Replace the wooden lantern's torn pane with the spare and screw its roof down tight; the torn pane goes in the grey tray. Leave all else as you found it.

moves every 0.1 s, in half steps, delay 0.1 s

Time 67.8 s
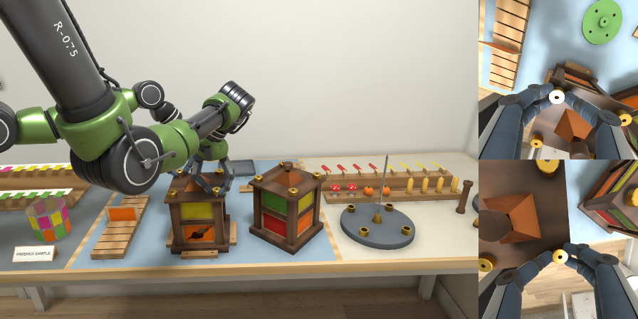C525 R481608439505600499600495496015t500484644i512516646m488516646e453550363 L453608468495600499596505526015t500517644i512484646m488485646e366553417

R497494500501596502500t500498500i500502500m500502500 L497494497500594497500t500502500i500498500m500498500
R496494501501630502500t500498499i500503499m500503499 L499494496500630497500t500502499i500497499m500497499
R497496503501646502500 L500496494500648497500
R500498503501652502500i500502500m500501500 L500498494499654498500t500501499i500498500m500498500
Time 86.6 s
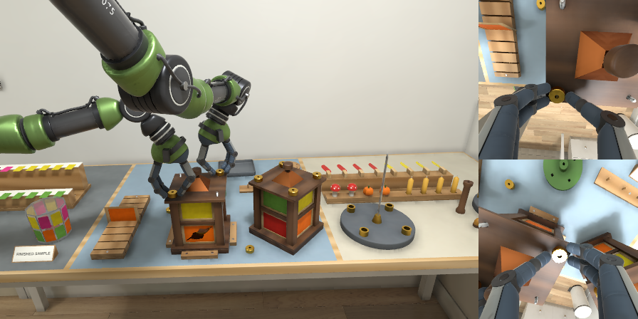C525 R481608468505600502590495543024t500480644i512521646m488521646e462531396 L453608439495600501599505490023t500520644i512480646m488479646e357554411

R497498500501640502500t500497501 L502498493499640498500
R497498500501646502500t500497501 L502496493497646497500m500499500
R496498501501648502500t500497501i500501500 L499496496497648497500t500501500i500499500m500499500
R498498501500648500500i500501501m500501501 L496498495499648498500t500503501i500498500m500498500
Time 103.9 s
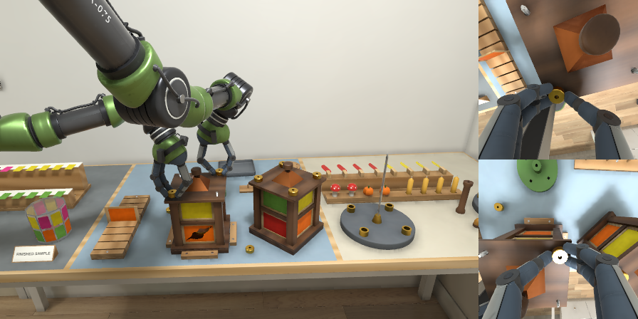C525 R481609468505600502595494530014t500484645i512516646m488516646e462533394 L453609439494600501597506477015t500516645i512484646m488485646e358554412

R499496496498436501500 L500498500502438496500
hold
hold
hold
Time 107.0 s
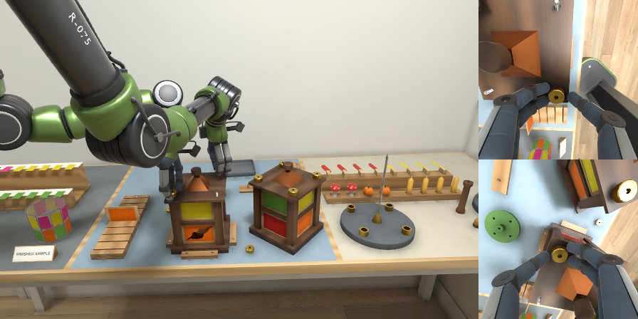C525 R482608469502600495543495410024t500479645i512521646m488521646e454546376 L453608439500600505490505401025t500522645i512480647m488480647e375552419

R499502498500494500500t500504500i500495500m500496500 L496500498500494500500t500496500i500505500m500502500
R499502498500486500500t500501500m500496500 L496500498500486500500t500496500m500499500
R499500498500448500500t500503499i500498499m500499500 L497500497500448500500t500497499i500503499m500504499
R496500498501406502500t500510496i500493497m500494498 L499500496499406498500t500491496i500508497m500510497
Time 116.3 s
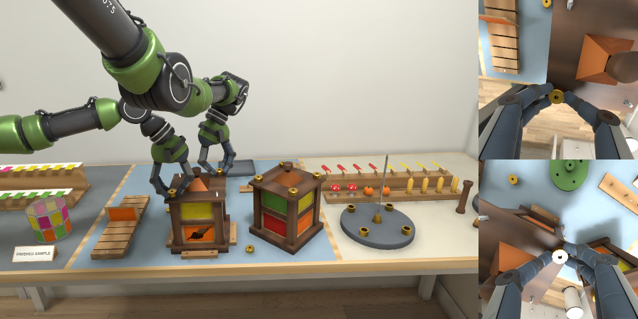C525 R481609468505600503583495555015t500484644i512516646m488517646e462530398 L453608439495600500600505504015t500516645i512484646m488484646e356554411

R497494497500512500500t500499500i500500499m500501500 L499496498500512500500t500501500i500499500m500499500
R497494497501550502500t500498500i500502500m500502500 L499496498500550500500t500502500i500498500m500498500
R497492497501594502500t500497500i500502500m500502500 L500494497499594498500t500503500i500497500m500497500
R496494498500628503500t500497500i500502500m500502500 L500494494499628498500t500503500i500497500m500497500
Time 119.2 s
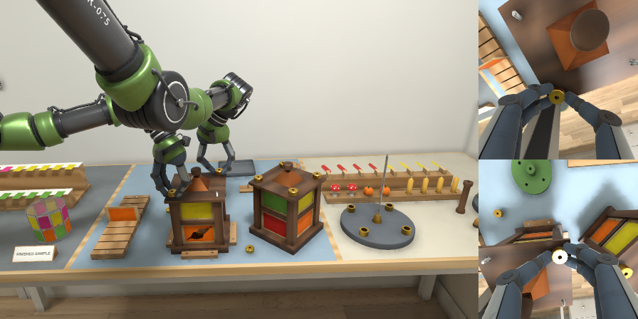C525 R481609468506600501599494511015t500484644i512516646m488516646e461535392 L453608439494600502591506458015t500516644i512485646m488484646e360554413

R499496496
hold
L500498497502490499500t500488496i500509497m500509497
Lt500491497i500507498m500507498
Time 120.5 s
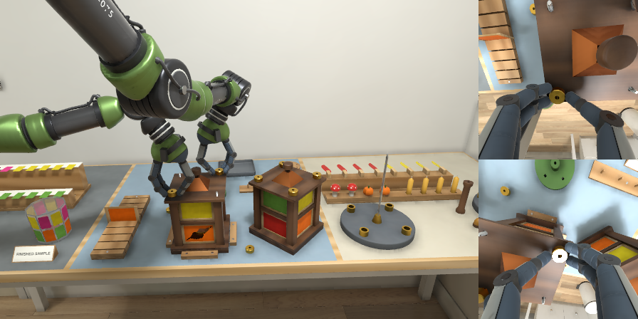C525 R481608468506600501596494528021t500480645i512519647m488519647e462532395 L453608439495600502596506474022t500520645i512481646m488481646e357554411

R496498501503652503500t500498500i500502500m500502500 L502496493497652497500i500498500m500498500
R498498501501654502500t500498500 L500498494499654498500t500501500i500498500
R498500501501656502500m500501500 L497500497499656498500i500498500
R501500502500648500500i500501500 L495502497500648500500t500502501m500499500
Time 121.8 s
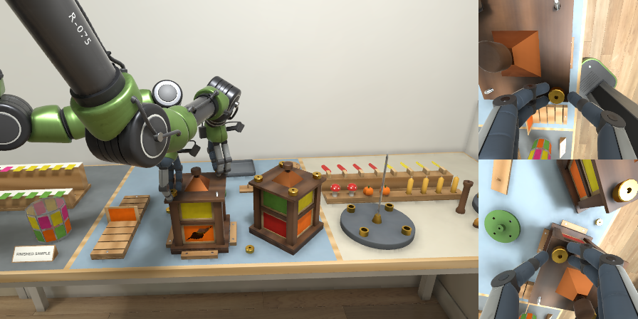C525 R481608469502600495543495410027t500477646i512521647m488522647e454545376 L453608439500600505491505401026t500522645i512479646m488479646e374552419

R497500500500494500500t500505500i500495500m500495500 L497500500500494500500t500496500i500505500m500504500
R497498500500484500500t500505498i500496499m500496499 L496500498500486500500t500497499i500502499m500502499
R497498500501448502500t500511495i500491497m500491497 L497500497500448500500t500491497i500507498m500506498
R497498500501406502500t500516492i500486494m500487494 L500500497499406498500t500485493i500511496m500511496
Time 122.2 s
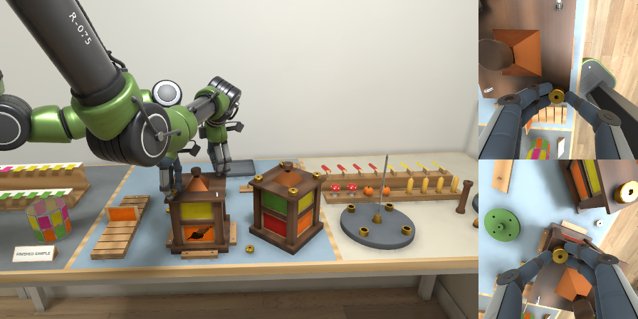C525 R481608469503600495546495411018t500483646i512518647m488518647e454545376 L453608439500600505494505400018t500518646i512483647m488482647e374552419

R496498498501372502500 L500498497499372498500t500484492i500513495m500513495
R496496498501356502500t500516493i500485494m500487495 L502498499499356498500t500484493i500514495m500513495
R495496497500350503500 L502498499499348498500
R495494497500348503500i500486495 L500498500499346498500
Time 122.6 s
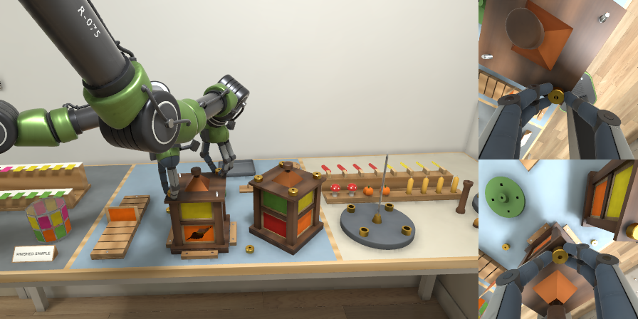C525 R481609469505600497587494451015t500484644i512516646m488516646e458541383 L453608439497600505549506413015t500516644i512484646m488484646e367553416

R497496497500346503500 L500498503500346497500
R499496496498354501500 L500498503502354499500
R499496496498392501500 L498498501500392497500
R497496497498436501500
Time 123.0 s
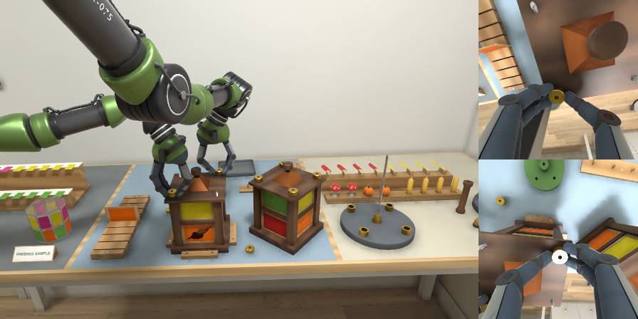C525 R481609468505600502595494530015t500484644i512516646m488516646e462533395 L453608439493600501597507477015t500516644i512485646m488484646e359554412

hold
L499498498502490499500
hold
hold
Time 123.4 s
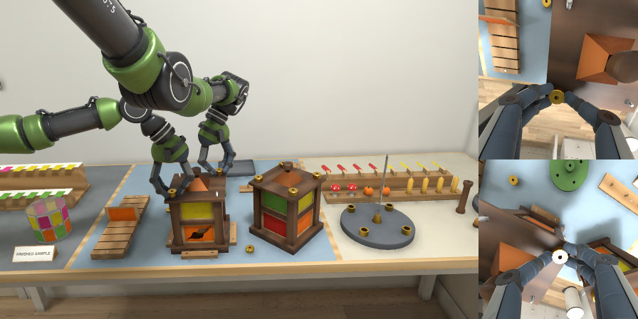C525 R481609468504600503583495555015t500484644i512516646m488516646e462530398 L453608439495600500600505503015t500516644i512484646m488484646e356554411

hold
R497496497500502500500t500512495i500489496m500490497 L499496498500502500500t500488495i500510496m500509497
R497494497500512500500t500504499i500496499m500497499 L499496498500512500500t500496499i500503499m500503499
R497494497500552500500t500499500i500501500m500501500 L499494498499552498500t500501500i500499500m500499500
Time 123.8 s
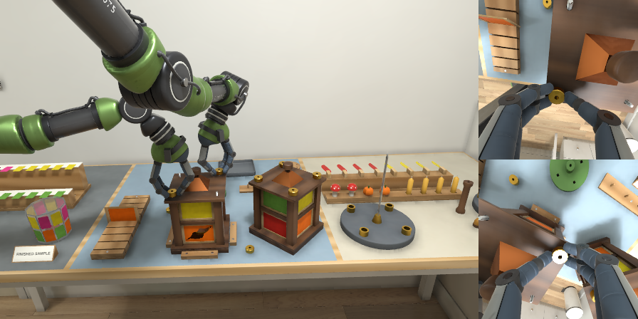C525 R481608468504600503583495555015t500484644i512516646m488516646e462529398 L453608439495600500600505503015t500516644i512484646m488484646e356554411

R496492498500596500500t500498500i500502500m500502500 L500494497500594497500t500502500i500498500m500498500
R496494498501630502500t500497500i500503500m500503500 L499494496500628497500t500503500i500497500m500497500
R496496501501646502500i500503500 L500496494499646498500i500497500m500497500
R497498500501652502500t500498500 L500496494497654497500m500498500
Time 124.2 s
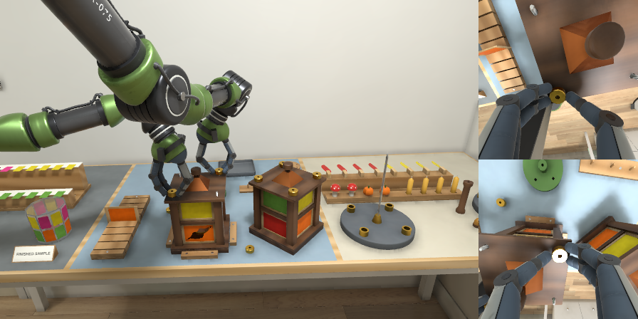C525 R481608469506600501599494508021t500481645i512519647m488519646e462534393 L453608439495600503590506456022t500520645i512481646m488481646e359554412

R498498501501654502500t500498500i500502500m500502500 L500498494497656497500
R498500501501654502500t500498500 L499498496499656498500t500501500i500498500m500499500
R500500500500648500500t500498500 L495500497500648500500t500502500
R498500501503608500500i500501500m500501500 L495500497498608501500m500498500
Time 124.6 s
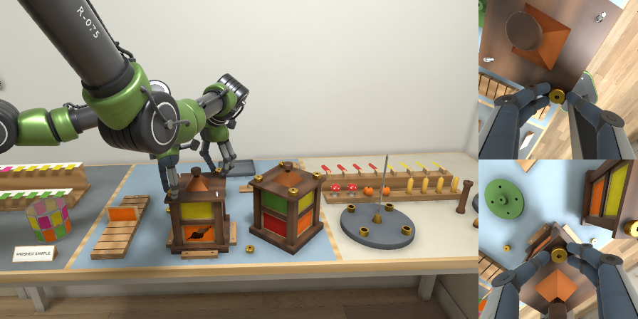C525 R481608469504600496573494432026t500478645i512521647m488521646e458542381 L453608439499600506527506404025t500521645i512479646m488480646e368553416

R498498501503562500500 L495500497498562501500i500499500
L497500497t500501500
hold
Rt500499501
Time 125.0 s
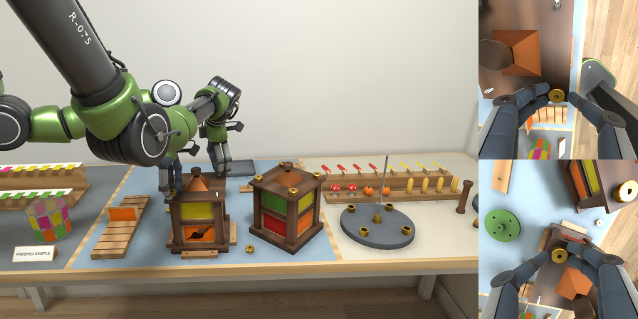C525 R481608469502600495544495410027t500477645i512522647m488522646e454545376 L452608439501600505491505401028t500523645i512478646m488478646e374552419

hold
Rt500503500i500496500m500496500 Lt500497500i500504500m500503500
R499500498500498500500t500505500i500495500m500495500 L499498498500498500500t500496500
R499500498500496500500t500505500i500495500 L499498498500496500500i500504500m500504500
R499500498500494500500t500505500i500495500m500495500 L499498498500494500500t500496500i500504500m500504500
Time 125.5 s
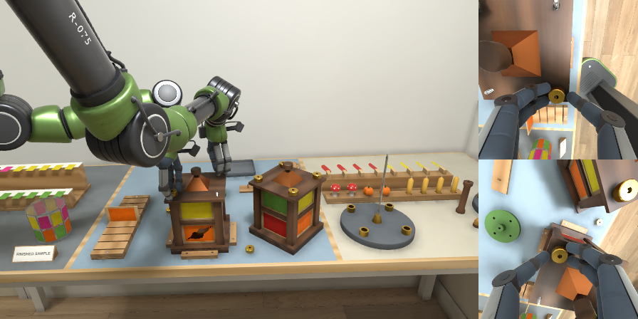C525 R481608469502600495544495410021t500480646i512519647m488518647e454545376 L453608439501600505491505401022t500520645i512481646m488480646e374552419

R499498498500486500500t500502499i500498499m500498499 L497500497500486500500t500496500i500504500
R497498500501448502500t500508496i500493497m500494497 L497500497500448500500i500499500m500504501
R497498500501406502500t500514493i500488495m500489495 L500500497500406500500t500498499i500503499m500502499
R496498498501372502500t500516493i500487495m500488496 L500500497499372498500t500491496i500509497m500507497
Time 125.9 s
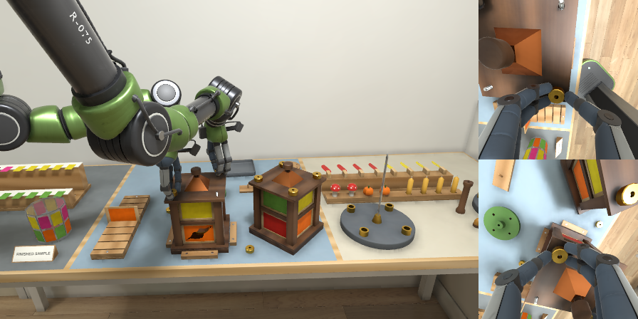C525 R481608469503600495552495414017t500482645i512517646m488516646e455545377 L453608439500600505500505400018t500518645i512482647m488482647e373552418

R496496498501356502500 L503498497499356498500t500485493i500514495m500512495
R495494497501350502500 L502498499499348498500t500485493i500514494m500512495
R496494495500348503500 L503498500500346497500t500485494i500515495m500512496
R498496494500346503500 L501498502500346497500
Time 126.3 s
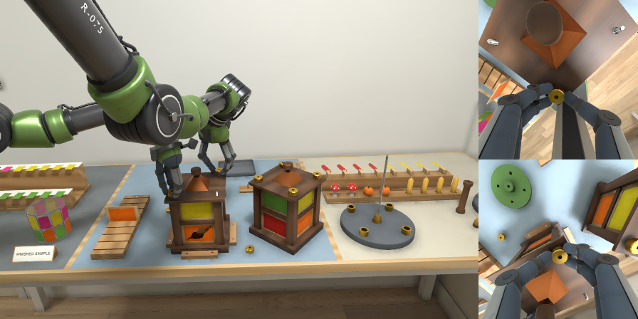C525 R481609469506600498595494470015t500484644i512516646m488516646e460539386 L453608439496600504566506425015t500516644i512483646m488484646e364554415

R499496493498354501500 L500498503502354499500i500514495m500511496
R498496494498392501500 L500498503500394497500
L500498500502438496500
R497496497498472501500
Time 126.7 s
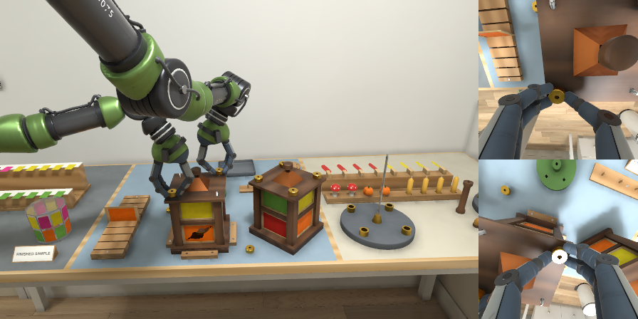C525 R481609468505600503589494544015t500484644i512516646m488515646e462531396 L453608439494600500600506492015t500516644i512484646m488485646e358554411

L500498500502490499500
hold
Lt500487495i500511496m500509497
Lt500489496i500510497m500507498
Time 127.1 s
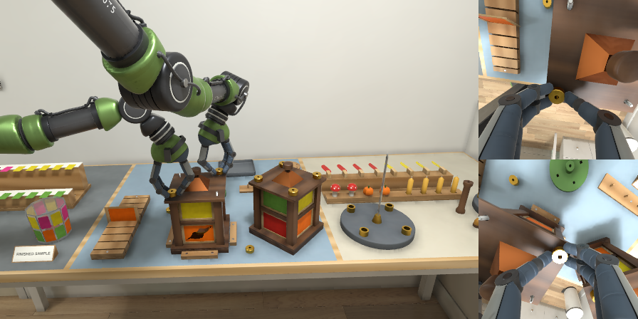C525 R481608468504600503583495555015t500484644i512516646m488516646e462530398 L453608439495600500600505504015t500516644i512484646m488485646e356554411

Rt500511496i500490497m500491497 Lt500491497i500508497m500506498
R497496497500504500500t500504499i500497499m500497499 L499496498500502500500t500497499i500503499m500502499
R497496497500512500500t500499500i500501500m500501500 L499496498500512500500t500501500i500499500m500500499
R497494497500552500500t500498500i500502500m500502500 L499496498500552500500t500502500i500498500m500499500
R496494498498596501500t500497500i500503500m500503500 L499494498500594497500t500503500i500497500m500497500
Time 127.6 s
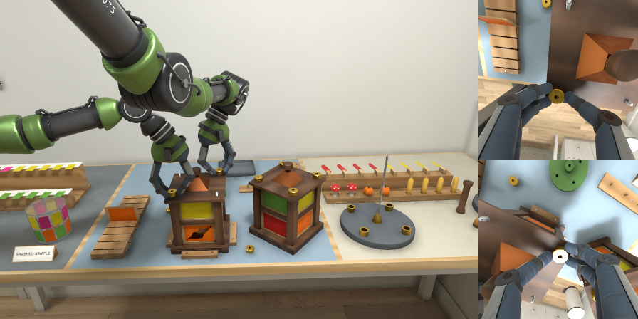C525 R481608468504600503587495549019t500482644i512518646m488518646e462531397 L453608439494600500600506497019t500518645i512482647m488483646e357554411

R496494498498630501500 L500494497500630497500
R496496501500646503500 L500496494499646498500t500502500m500498500
R496496501501652502500t500499500m500502500 L501498492499654498500
R498498501501654502500t500498501i500501500 L499498493499656498500
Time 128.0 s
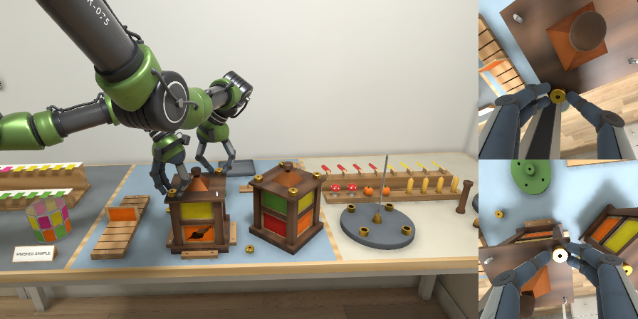C525 R481608469505600499599495488023t500480644i512521646m488520646e461536390 L453608439495600504579506439024t500521645i512480647m488480646e361554413

R498500501500654500500t500497501i500501500m500502500 L498500494499656498500i500498500m500499500
R501502502502648499500i500501500 L495500497498648501500t500501500m500498500
R498500501502608499500i500501500 L496500498498608501500
R498498501503562500500 L497498497498562501500t500502501
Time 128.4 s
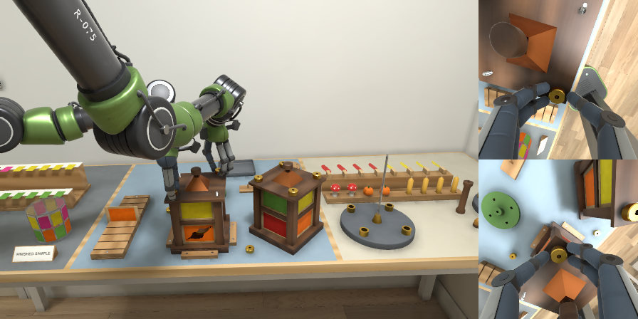C525 R481608469503600495559494419027t500477645i512522647m488522646e456544379 L453608439500600506509506401026t500522645i512478647m488479646e371553417

R498498501503526500500
hold
hold
hold
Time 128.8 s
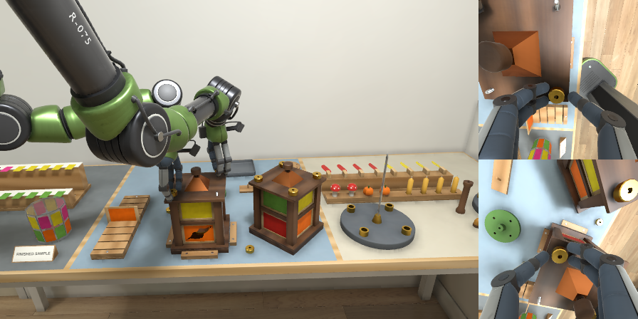C525 R481608469502600495543495410027t500477645i512522647m488522646e454545376 L453608439501600506491506401028t500524646i512478647m488478646e374552419

R497498497t500504500i500496500m500496500 Lt500495500i500505500m500503501
R497498497500498500500t500505500i500495500 L499500498500498500500t500494500m500504501
R497498497500496500500t500505500i500495500m500496500 L497500500500496500500t500494500i500505500m500504500
R499498498500494500500t500504500i500495500m500496500 L496500498500494500500t500498500i500502500
R500498500500486500500t500501500i500499500m500500501 L496500498498486501500t500495498i500504499m500504499
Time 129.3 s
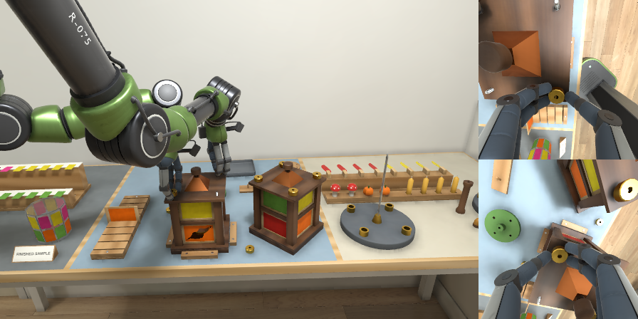C525 R481608469502600495544495410020t500481646i512518647m488519646e454545376 L453608439500600506491506401020t500518646i512482647m488481647e374552419

R499498498500448500500t500506498i500495498m500497499 L497500497497448500500t500489495i500509497m500508497
R496498498501406502500t500512495i500491496m500492497 L500500497497406500500t500485493i500513495m500512495
R496498498501372502500t500513494i500490496m500491496 L500498497499372498500t500485493i500513495m500513495
R495496497503356503500 L502498499499354498500t500485494i500514495
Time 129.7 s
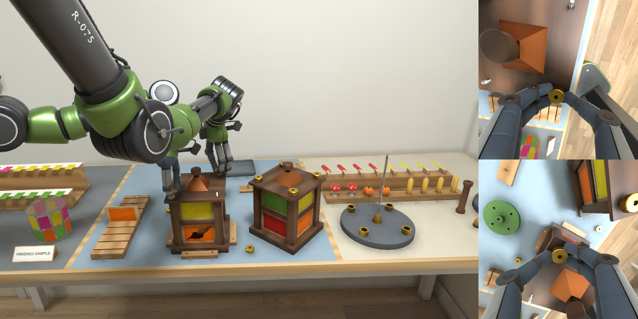C525 R481608469504600496563494422016t500483645i512517646m488517646e456544378 L453608439499600505513505401016t500516644i512483646m488483646e372552418

R495496497500350503500t500513494i500489496m500491496 L502498499499348498500i500513495
R496496495500346503500t500515494i500488496m500490496 L502498499500346497500
R498496494498346501500m500489496 L500498500502346499500
R499496493498354501500 L500498503502354499500
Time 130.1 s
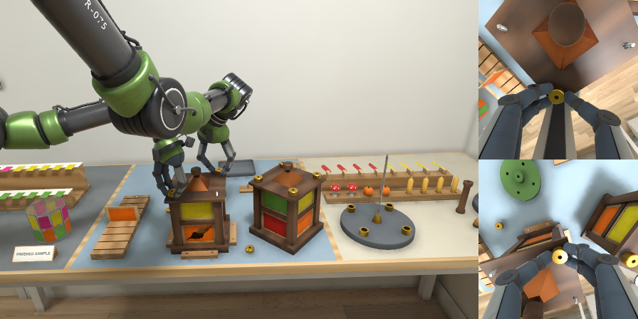C525 R481609469506600500600494500015t500484644i512516646m488516645e461535392 L453608439495600503586506449015t500516644i512484646m488484646e360554412

R499494493498392501500 L500498503500392497500
hold
hold
Rt500510496i500491497m500493498 L499498498502490499500t500487495i500510496m500509497
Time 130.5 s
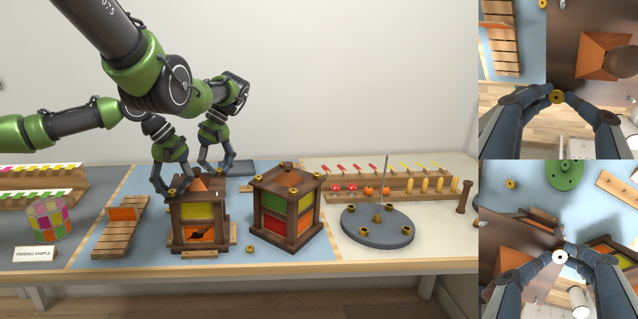C525 R481608468504600503586495552015t500484644i512516646m488516645e462530397 L453608439495600499600505500015t500516645i512484646m488484646e357554411

Lt500489496i500509497m500508498
hold
Rt500511496m500492497 Lt500490496i500508497m500508497
Rt500509497i500492497m500493498 Lt500492497i500506498m500506498
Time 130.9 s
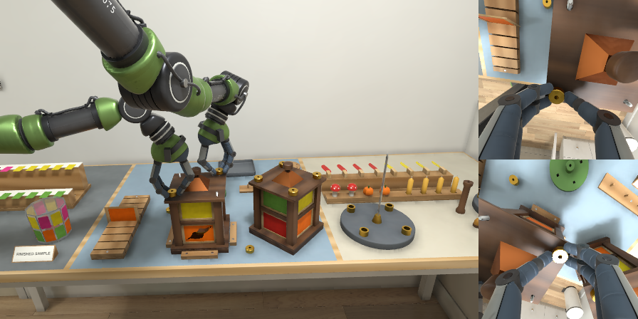C525 R481608468504600503583495555015t500484644i512517646m488517646e462530398 L453608439495600500600505504015t500516645i512484646m488484646e356554411

R497496497500502500500t500503499i500497499m500498499 L499498498500502500500t500497499i500502499m500502499
R497496497500512500500t500499500i500501500m500501500 L499496498500512500500t500501500i500499500m500499500
R497494497500552500500t500498500i500502500m500502500 L499496498500550500500t500502500i500498500m500498500
R496494498500596500500t500497500i500503500m500503500 L500494497500594500500t500503500i500497500m500497500
R496494498501630502500 L500496494499630498500t500503500i500497500m500497500
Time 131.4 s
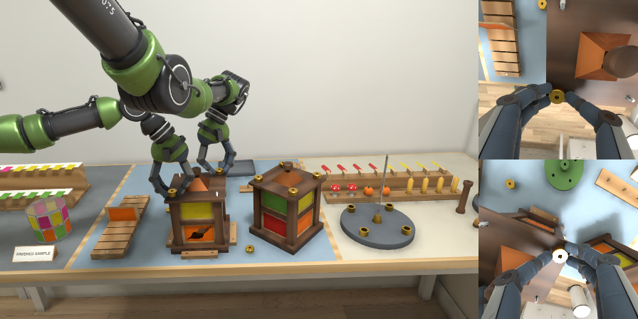C525 R481608468505600502590495543020t500482645i512519647m488519646e462531397 L453608440494600500599506491020t500519645i512482646m488482646e357554411

R496496501501646502500t500498500 L501496492497646497500
R496498501503652503500t500498500i500502500m500501500 L502496493497654497500
R497498503501654502500t500497500m500501500 L500496494497654497500i500499500m500499500
R498500501501654502500m500501500 L497498497499656498500t500501500i500499500m500499500
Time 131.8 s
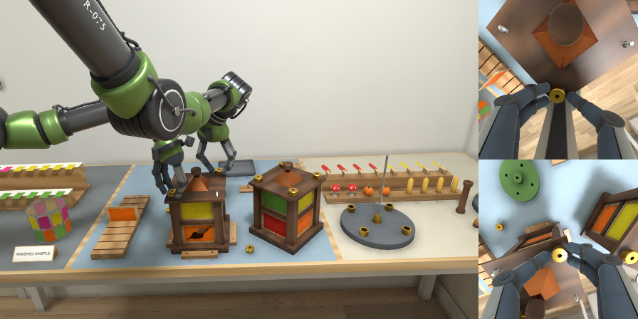C525 R481608469505600498594494467025t500479645i512521647m488521646e460539387 L453608439496600504564506424025t500521645i512479646m488479646e363554414

R501500502500646500500t500498501m500501500 L495502497500648500500i500499500m500499500
R500500500503606500500 L495502497500608500500t500502500i500499500
R498498501503562500500 L496500495498562501500
L497498497
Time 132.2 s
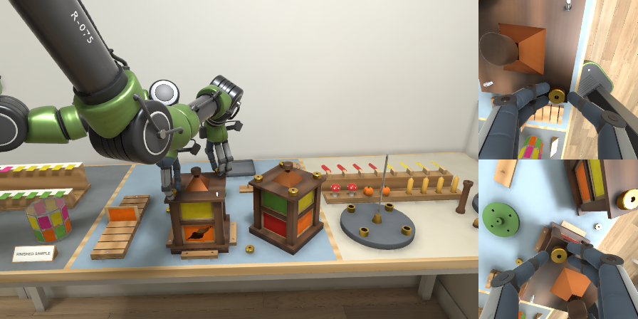C525 R481608469503600495549494413028t500477646i512522647m488522646e455545377 L453608439500600506498506400027t500523645i512478646m488478646e373552418

hold
hold
hold
Rt500505500i500496500m500496500 Lt500497500i500504500m500504500
R499500498500498500500i500495500 L499500498500498500500t500496500i500505500m500505500
